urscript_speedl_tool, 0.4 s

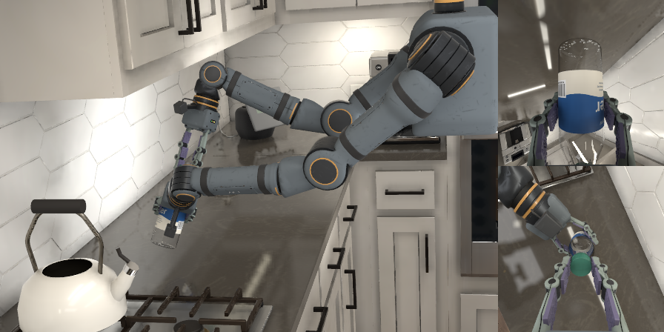R -187 462 1819, -36 90 -24, -77 -14 62, 34. L -231 574 1801, -27 54 79, -92 -38 -6, 61. Camera 678, -2 25 97, 100 8 0

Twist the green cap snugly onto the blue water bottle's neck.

speedl(in_tool([0.000, 0.000, 0.000, 0.00, 0.00, 0.00]), a=5) # right
rq_move(207) # right
speedl(in_tool([0.000, 0.000, 0.000, 0.00, 0.00, 0.00]), a=5) # left
rq_move(133) # left
